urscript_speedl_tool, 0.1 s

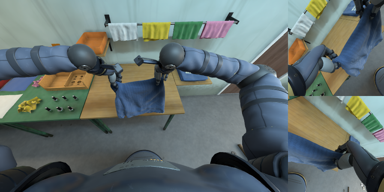R 70 369 351, 0 100 -10, 2 10 100, 5, tips 14 41 122, 21 61 125, 4 62 124, -13 58 122, -27 58 109. L -139 370 334, -3 100 -10, -31 -10 -94, 3, tips 18 -42 122, 21 -61 126, 4 -59 125, -13 -54 121, -28 -56 109. Base. Head -3 55. Camera 1559, 0 81 58, 100 0 0

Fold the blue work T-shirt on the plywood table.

speedl(in_tool([0.000, 0.000, 0.000, 0.00, 0.00, 0.00]), a=5) # right
rq_move(255) # right
set_thumb([0.000, 0.000, 0.000]) # right
set_index([0.000, 0.000, 0.000]) # right
set_middle([0.000, 0.000, 0.000]) # right
set_ring([0.000, 0.000, 0.000]) # right
set_little([0.000, 0.000, 0.000]) # right
speedl(in_tool([0.000, 0.000, 0.000, 0.00, 0.00, 0.00]), a=5) # left
rq_move(255) # left
set_thumb([0.000, 0.000, 0.000]) # left
set_index([0.000, 0.000, 0.000]) # left
set_middle([0.000, 0.000, 0.000]) # left
set_ring([0.000, 0.000, 0.000]) # left
set_little([0.000, 0.000, 0.000]) # left
set_base([-0.147, 0.000, 0.02])
set_head([0.00, 0.00])
